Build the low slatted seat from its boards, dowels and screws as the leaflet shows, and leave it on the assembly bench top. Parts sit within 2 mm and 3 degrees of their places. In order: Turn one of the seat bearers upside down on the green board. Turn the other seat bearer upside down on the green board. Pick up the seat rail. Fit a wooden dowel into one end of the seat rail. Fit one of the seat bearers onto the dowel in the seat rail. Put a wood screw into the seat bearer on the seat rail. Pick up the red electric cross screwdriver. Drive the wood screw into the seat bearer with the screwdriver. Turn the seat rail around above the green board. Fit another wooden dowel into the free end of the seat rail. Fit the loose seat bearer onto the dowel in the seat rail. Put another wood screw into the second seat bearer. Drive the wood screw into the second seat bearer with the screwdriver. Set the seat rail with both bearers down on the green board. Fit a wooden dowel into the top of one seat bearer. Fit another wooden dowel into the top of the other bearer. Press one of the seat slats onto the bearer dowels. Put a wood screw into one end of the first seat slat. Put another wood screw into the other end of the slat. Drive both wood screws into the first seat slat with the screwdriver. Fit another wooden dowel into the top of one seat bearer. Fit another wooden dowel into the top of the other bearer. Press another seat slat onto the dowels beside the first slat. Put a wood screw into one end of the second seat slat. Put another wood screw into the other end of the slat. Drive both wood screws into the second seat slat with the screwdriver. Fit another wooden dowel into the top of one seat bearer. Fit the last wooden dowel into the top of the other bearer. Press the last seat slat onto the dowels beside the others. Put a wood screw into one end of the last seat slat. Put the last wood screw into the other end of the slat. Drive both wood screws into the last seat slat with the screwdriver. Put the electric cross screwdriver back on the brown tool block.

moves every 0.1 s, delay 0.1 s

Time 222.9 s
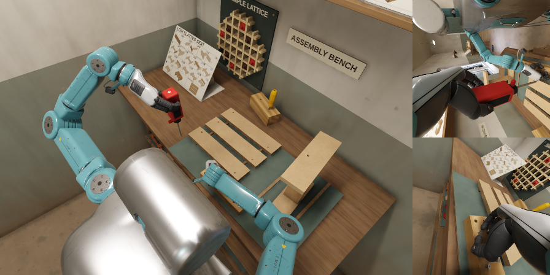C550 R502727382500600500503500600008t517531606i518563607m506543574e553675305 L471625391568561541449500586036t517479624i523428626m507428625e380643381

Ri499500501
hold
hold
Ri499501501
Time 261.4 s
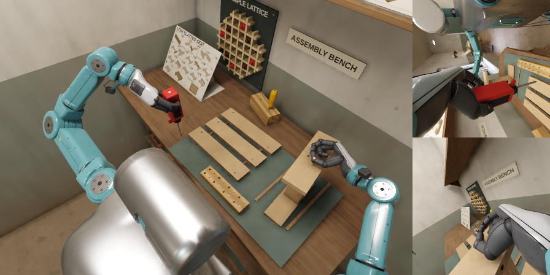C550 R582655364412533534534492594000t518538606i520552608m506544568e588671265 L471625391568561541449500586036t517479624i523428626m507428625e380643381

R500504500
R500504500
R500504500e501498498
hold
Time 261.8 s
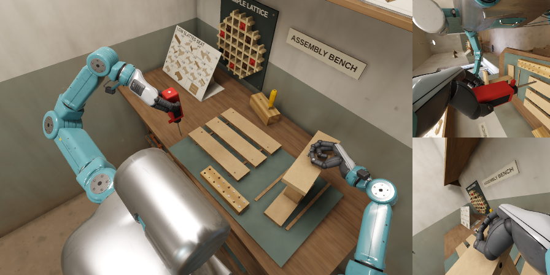C550 R582657365412533534534492594000t518538606i520552608m506544568e587672265 L471625391568561541449500586036t517479624i523428626m507428625e380643381

hold
Rt500502500
Ri500498499
Rt500503499
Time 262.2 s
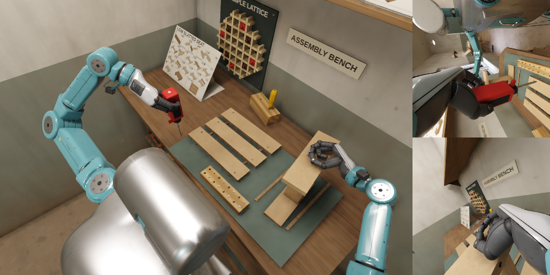C550 R582657365412533534534492594000t518539606i520551608m506544568e588671264 L471625391568561540449500586036t517479624i523428626m507428625e380643381

Rm500500499
Ri500497498
Rm500500498
Rt501503499
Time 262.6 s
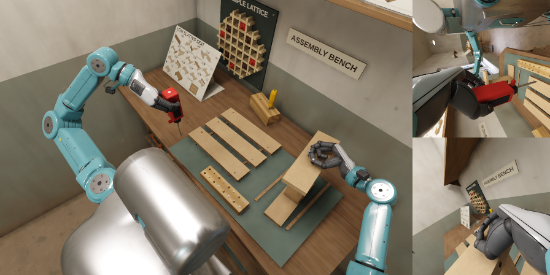C550 R582657365412533534534492594000t517540606i519551608m506544567e588671264 L471625391568561541449500586036t517479624i523428626m507428625e380643381

hold
Rm500500499
hold
Rm500500499
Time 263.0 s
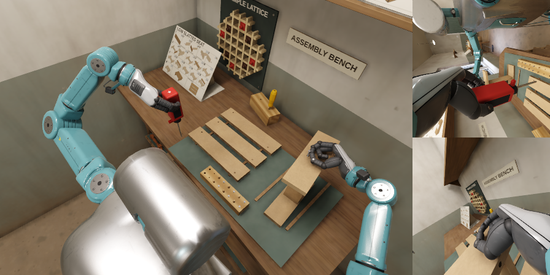C550 R582657365412533534534492594000t518540606i519551607m506544565e588671264 L471625391568561541449500586036t517479624i523428626m507428625e380643381

hold
Rt500502499i500498499
Rm500500502
hold
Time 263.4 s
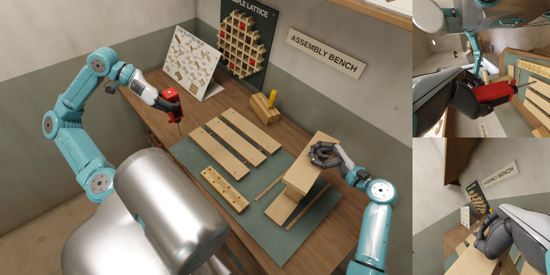C550 R582657365412533534534492594000t517540606i519551608m506544565e588671264 L471625391568561541449500586036t517479624i523428626m507428625e380643381

Rt500501499i500499499m500500502
Rm500500502
hold
hold
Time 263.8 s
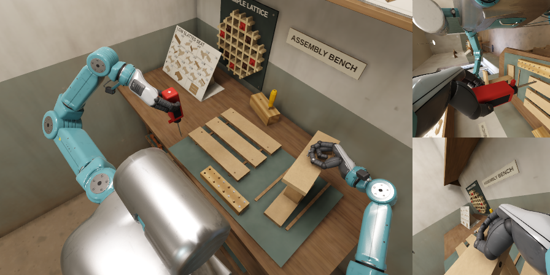C550 R582657365412533534534492594000t517539606i519551608m506544567e588671264 L471625391568561541449500586036t517479624i523428626m507428625e380643381

hold
hold
hold
hold
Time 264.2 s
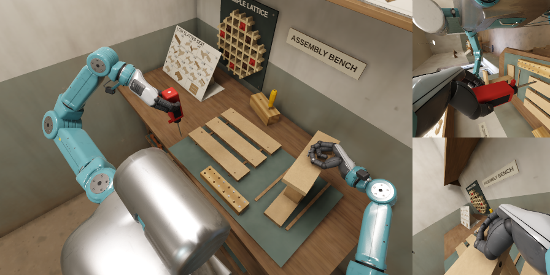C550 R582657365412533534534492594000t517539606i519551607m506544568e588671264 L471625391568561541449500586036t517479624i523428626m507428625e380643381

hold
Rt501503499i501497498
Ri501496498m500500499
Rm500500498
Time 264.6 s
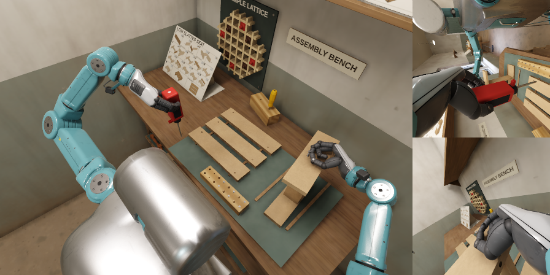C550 R582657365412533534534492594000t518540606i520551607m506544568e588671264 L471625391568561541449500586036t517479624i523428626m507428625e380643381

hold
Ri500497499m500500498
Rt500502499i500498499m499500500
Rm500500501
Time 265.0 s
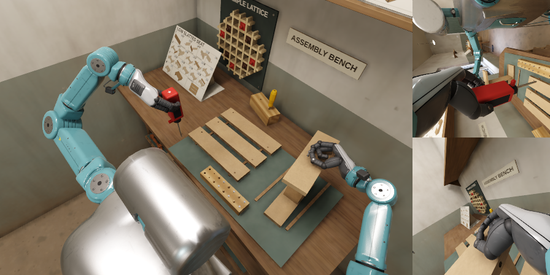C550 R582657365412533534534492594000t518540606i519551607m506544565e588671264 L471625391568561541449500586036t517479624i523428626m507428625e380643381

Rm500500502
Rt500501500i500500499m500500502
Rt500497500i499505500m500500502
R502499499t500493501i498510500m500500502
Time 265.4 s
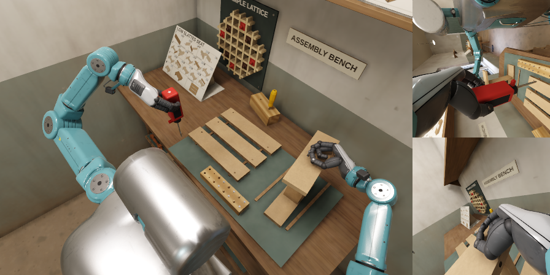C550 R582657365412533534534492594000t517539606i519552607m506544567e588671264 L471625391568561541449500586036t517479624i523428626m507428625e380643381

R504499499t500491502i498511500m500498505
R507495497t500494500i499507500
R511491495
R515486494m500501502
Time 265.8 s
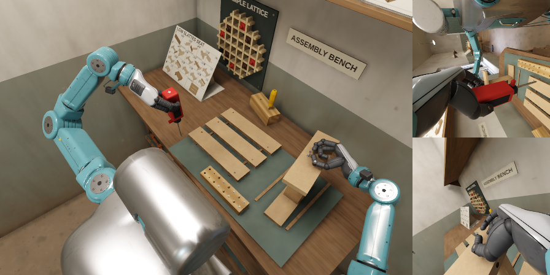C550 R584656364412533534534492594006t517531607i518563607m506542572e588670264 L471625391568561541449500586036t517479624i523428626m507428625e380643381

R517482493
R513485494
R506492497m500501501
hold
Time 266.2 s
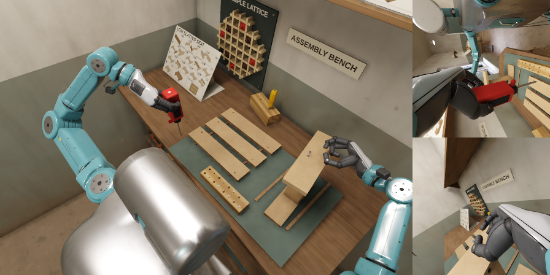C550 R590650361412533534534492594007t517531606i518563607m506543574e589665265 L471625391568561541449500586036t517479624i523428626m507428625e380643381

hold
R500500500
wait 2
R502498486500501500500
R504496470501504500500
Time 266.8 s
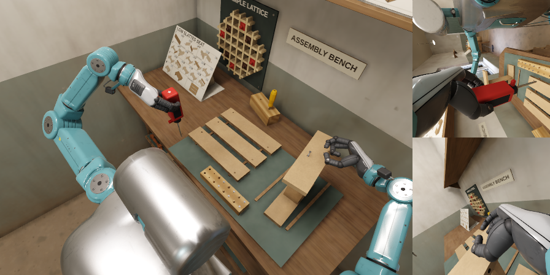C550 R590650361412533534534492594007t517531606i518563607m506544574e589665266 L471625391568561541449500586036t517479624i523428626m507428625e380643381

R506499456502506501500
R505505450502506502500
R500515449500507503500
R494522452499507504500e492513435
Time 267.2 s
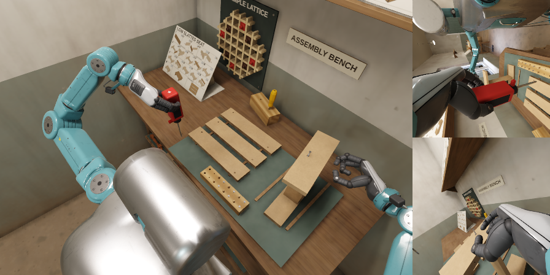C550 R592650343415531543542490590007t517531606i518563607m506544574e591670248 L471625391568561540449500586036t517479624i523428626m507428625e380643381

R486527464498505505500e489509443
R480528478497504506500
R477523494496502505500
R478514504497501503500
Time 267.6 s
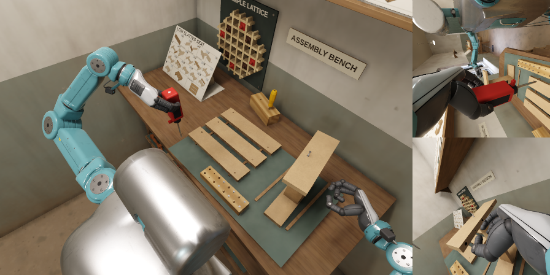C550 R585661330417526549550497587007t517531606i518563607m506544574e587675224 L471625391568561540449500586036t517479624i523428626m507428625e380643381

R482507509
R487503510499500501500
R492500508
R495500506
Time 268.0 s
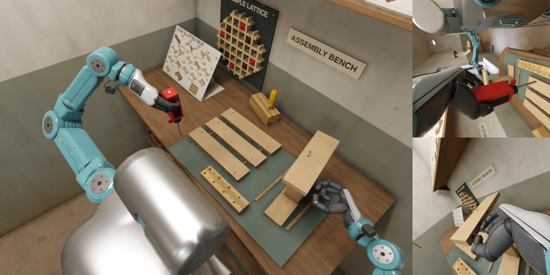C550 R579664334417526549550500586007t517531606i518563607m506544574e586676223 L471625391568561541449500586036t517479624i523428626m507428625e380643381

R497500503
R498500501
R498500501
R498500501
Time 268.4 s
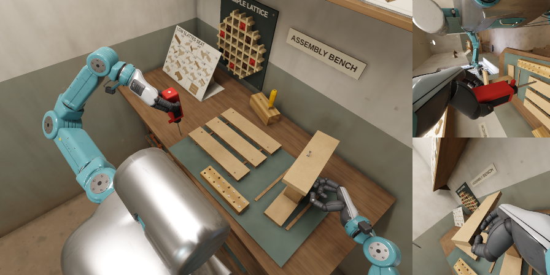C550 R577664335417526549550500586007t517531606i518563607m506544574e587676224 L471625391568561541449500586036t517479624i523428626m507428625e380643381

R497500501
hold
R498500500i500500501
R498500500
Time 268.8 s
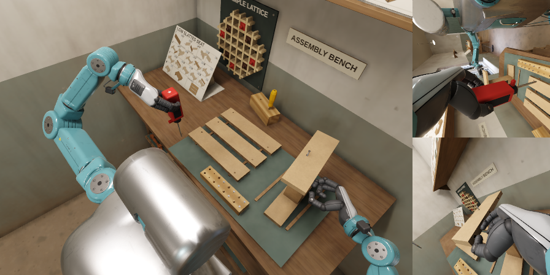C550 R577664335417526549550500586007t517531606i518563607m506544574e587676224 L471625391568561541449500586036t517479624i523428626m507428625e380643381

hold
hold
hold
hold
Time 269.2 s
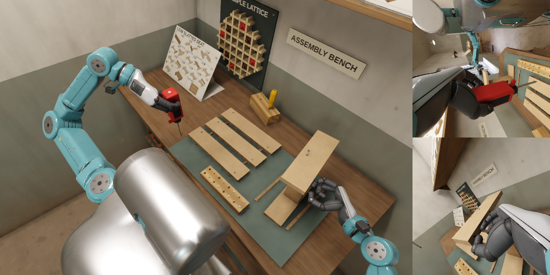C550 R576664335417526549550500586007t517531606i518563608m506544574e587676224 L471625391568561541449500586036t517479624i523428626m507428625e380643381

hold
hold
hold
hold
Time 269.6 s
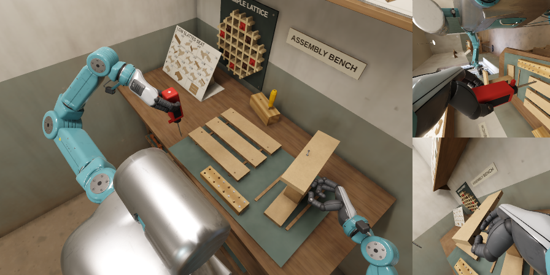C550 R576664335417526549550500586007t517531606i518563608m506544574e587676224 L471625391568561541449500586036t517479624i523428626m507428625e380643381

hold
hold
hold
Ri499501499
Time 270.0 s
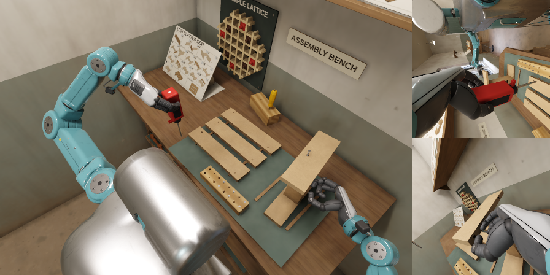C550 R576664335417526549550500586007t517531606i518563608m506544574e587676224 L471625391568561541449500586036t517479624i523428626m507428625e380643381

hold
hold
hold
Ri499501501
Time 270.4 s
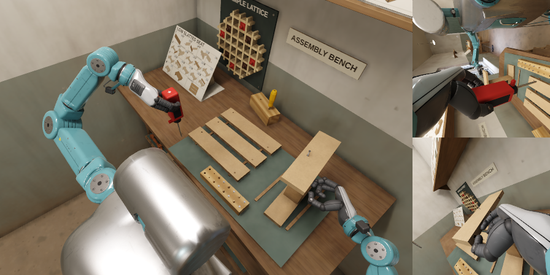C550 R576664335417526549550500586008t517531606i518563607m506544574e587676224 L471625391568561541449500586036t517479624i523428626m507428625e380643381

hold
hold
hold
hold
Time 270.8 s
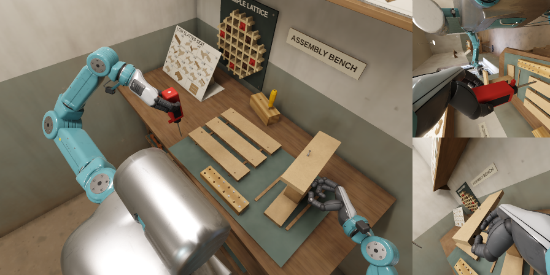C550 R576664335417526549550500586008t517531606i518564608m506544574e587676224 L471625391568561541449500586036t517479624i523428626m507428625e380643381

hold
Ri499500500
hold
hold
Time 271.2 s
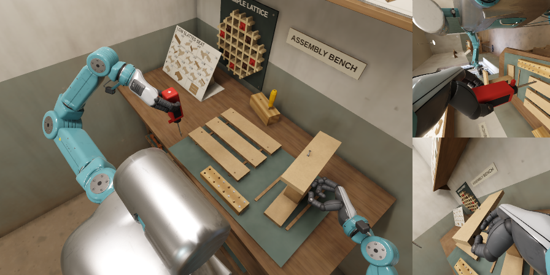C550 R576664335417526549550500586008t517531606i518564608m506544574e587676224 L471625391568561541449500586036t517479624i523428626m507428625e380643381

Ri500499501
hold
hold
hold
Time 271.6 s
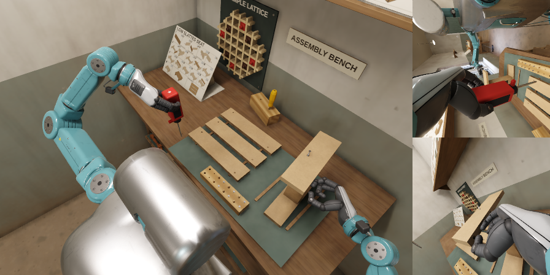C550 R576664335417526549550500586007t517531606i518563608m506544574e587676224 L471625391568561541449500586036t517479624i523428626m507428625e380643381

Ri500500499
hold
hold
hold
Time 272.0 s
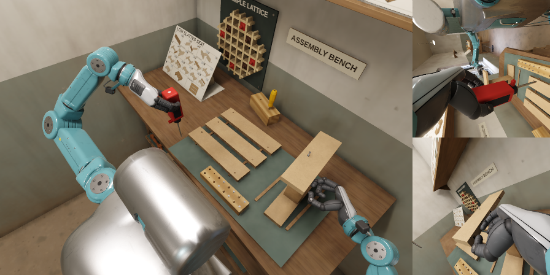C550 R576664335417526549550500586007t517531606i518563608m506544574e587676224 L471625391568561541449500586036t517479624i523428626m507428625e380643381

R499500501
hold
R499500501
R500500500
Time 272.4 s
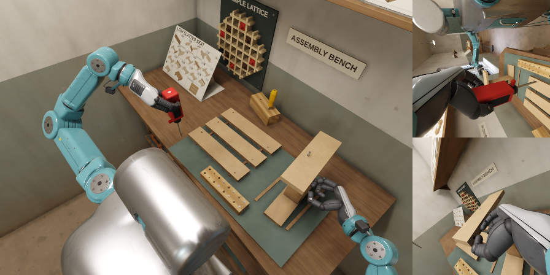C550 R576664336417526549550500586007t517531606i518563607m506544574e587676225 L471625391568561541449500586036t517479624i523428626m507428625e380643381

R503500496
R508500491
R516504484
R522507479
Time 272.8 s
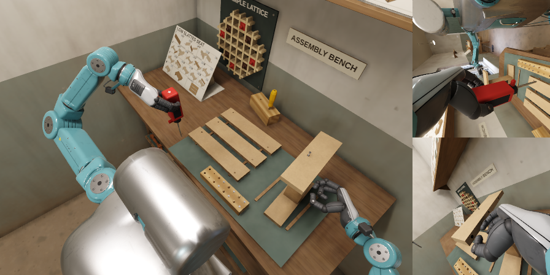C550 R578664333417526549550500586007t517531606i518563607m506544574e586676223 L471625391568561540449500586036t517479624i523428626m507428625e380643381

R522511478
R518512482
R511509490
hold
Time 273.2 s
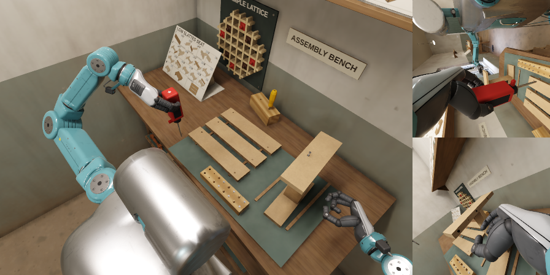C550 R586668325417526549551500586007t517531606i518563607m506544574e584676218 L471625391568561540449500586036t517479624i523428626m507428625e380643381

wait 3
Ri500500501
Rt501497505i499505507m500500504
Rt501486514i498517515m499501520
Rt501471518i502531516m498522542
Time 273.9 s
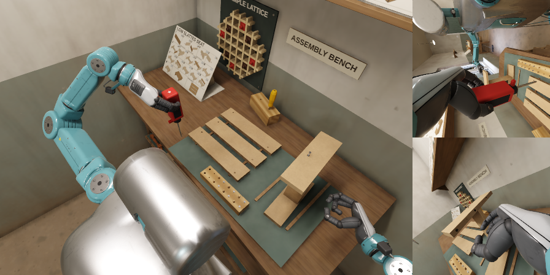C550 R587669325417526549550500586009t518530607i517564610m506544575e584677218 L471625391568561541449500586036t517479624i523428626m507428625e380643381

Rt498466511i506533508m500552543
Rt497473503i506522501m501557527
Rt497485498i505511498m502537506
Rm501517500
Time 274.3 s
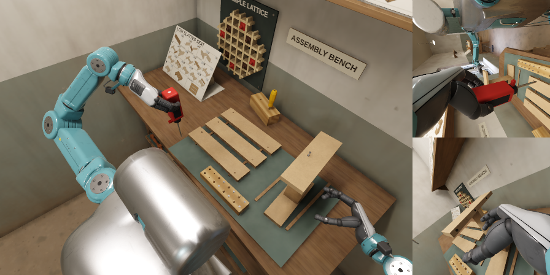C550 R587669325417526549550500586086t517494624i521602625m505589625e584677218 L471625391568561541449500586036t517479624i523428626m507428625e380643381

hold
hold
Rt500499500m500501500
hold
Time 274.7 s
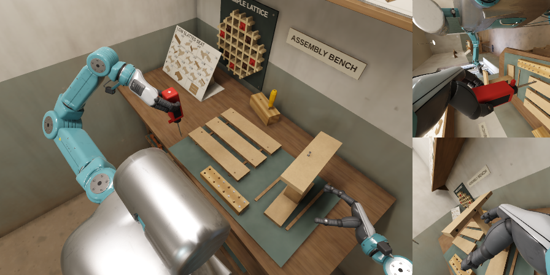C550 R587669325417526549550500586096t515488623i524606624m506606625e584677218 L471625391568561541449500586036t517479624i523428626m507428625e380643381

hold
hold
R501502501i500498501
R507512507502503502500t500506501i500490501m500494500
R514524515504505505500t500511501i500485501m500489500
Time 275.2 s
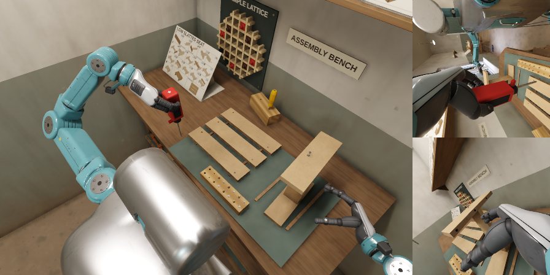C550 R587669325417526549550500586096t515488623i524606624m506606625e584677218 L471625391568561541449500586036t517479624i523428626m507428625e380643381

R521536521505508507500t500512501i500487500m500488500
R525543525506509507500t500513500i500489500m500488500e491529524
R524545527506510508500t500512500i500488500m500488500e488530529
R520542528506510508500t500512500i500495500m500488500e486530532
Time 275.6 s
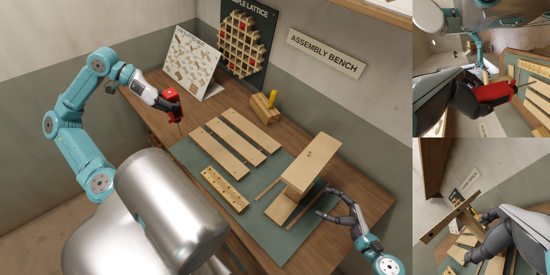C550 R595682334420515558559499581074t515502624i524589625m506592625e581687226 L471625391568561541449500586036t517479624i523428626m507428625e380643381

R510536529505509507500t500505500i500495500m500495500
R501527529504508506500t500504500m500495500
R492515525503505504500t500501500i500499500m500499500
R487505519t500505500i500498500m500496500
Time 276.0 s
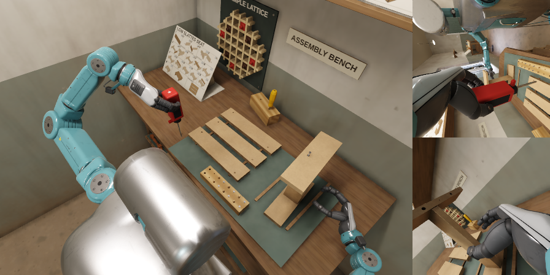C550 R600696346427502568568500573054t515512624i524580625m506582625e575698238 L471625391568561541449500586036t517479624i523428626m507428625e380643381

R490501510500501500500t500499500i500499500m500499500
Rt500504500i500497500m500497500
Rt500501500i501500500m501500500
R500499500t500501500i500501500m500501500
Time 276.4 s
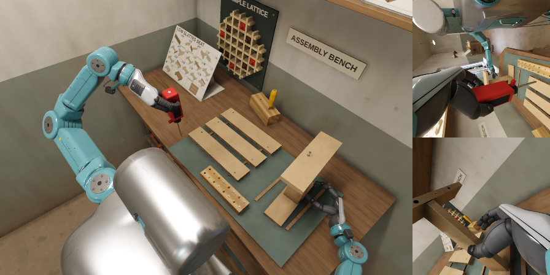C550 R596698351428500570570500572050t515514624i524579625m506579625e573700241 L471625391568561541449500586036t517479624i523428626m507428625e380643381

Rt500499500i500501500m500501500
hold
hold
R493500506
R487500514
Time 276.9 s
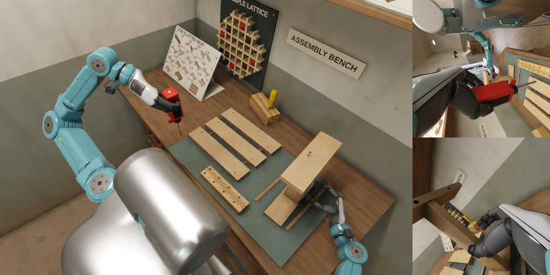C550 R596698351428500570570500572050t515514624i524579625m506579625e573700241 L471625391568561541449500586036t517479624i523428626m507428625e380643381

R483499517
R485499516
R487500512
R489500510
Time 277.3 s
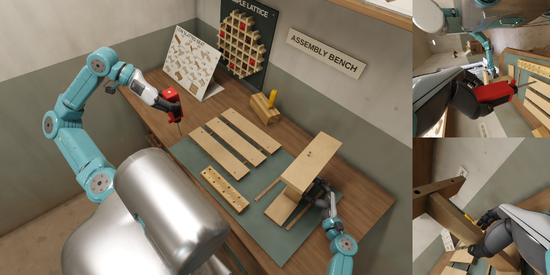C550 R591698358428500570570500572050t515514624i524579625m506579625e572701244 L471625391568561541449500586036t517479624i523428626m507428625e380643381

hold
R498500502
hold
hold
Rt500505500i500495500m500495500 L513495497499499501500
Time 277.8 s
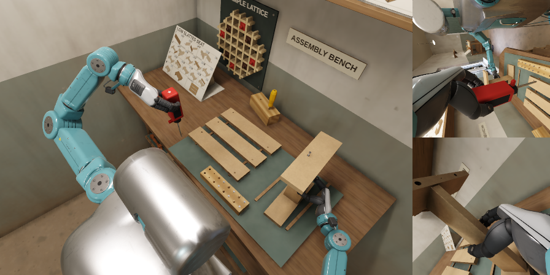C550 R588698360428500570570500572050t515514624i524579625m506579625e572702246 L471625391568561541449500586036t517479624i523428626m507428625e380643381

L528490495
Rt500505500i500495500m500495500 L541485492499500501500
Rt500504500i500495500m500495500 L547483491
Rt500504500i500495500m500495500 L552481490499500501500e550476524
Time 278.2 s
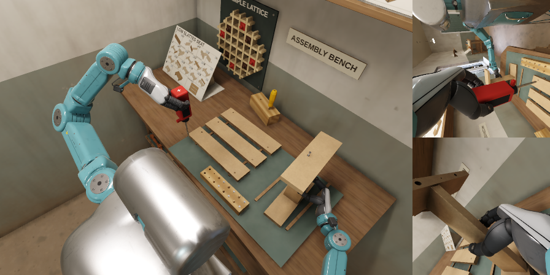C550 R588698360428500570570500572041t515519624i524574625m506575625e572702246 L481622390567563540448500586036t517479624i523428626m507428625e389639388

Rt500504500i500495500m500495500 L555480489499499501500
Rt500504500i500495500m500495500 L557480488499499501500
Rt500505500i500495500m500495500 L557480487499499501500
Rt500505500i500494500m500495500 L556480488499499501500e554472502
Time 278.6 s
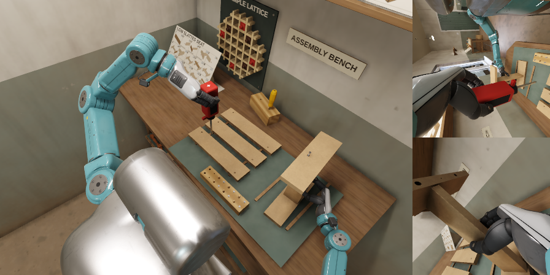C550 R588698360428500570570500572028t515524625i524567626m506567626e572702246 L506613385565565539448501585036t517479624i523428626m507428625e417626397

Rt500505500i500494500m500494500 L556481487500499501500
Rt500505500i500494500m500494500 L556481487500498500500
Rt500502500i500494500m500494500 L557482486499498500500
Rt500499500i500494500m500494500 L557482486499498500500
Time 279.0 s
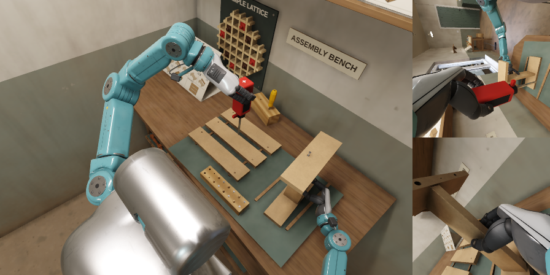C550 R588698360428500570570500572017t515528625i524561626m506561626e572702246 L527606380563567540446500584036t517479624i523428626m507428625e434618396

Rt500503499i500498499m500499499 L557484486499498501500e550477477
Rt501517495i498493497m500494496 L557485486500497500500e549478472
Rt503531488i497488494m499489493 L556487485500497500500e549482467
Rt505538482i496482492m499484491 L555491485500496500500e549486463
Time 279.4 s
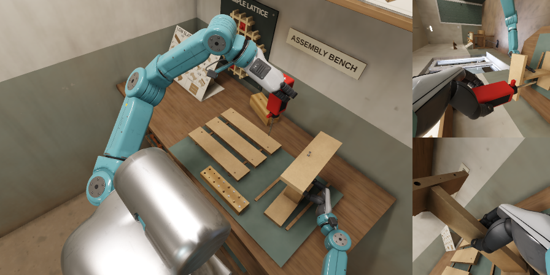C550 R588698360428500570570500572014t515529624i524558625m507558625e572702246 L551600374560569541444501583036t517479624i523428626m507428625e456609386

Rt504536483 L553494485500496500500e546489459
L547499486501496500500e540493460
Rm495484492 L540505487502496500500e534497463
L531510490502497500500e524500473
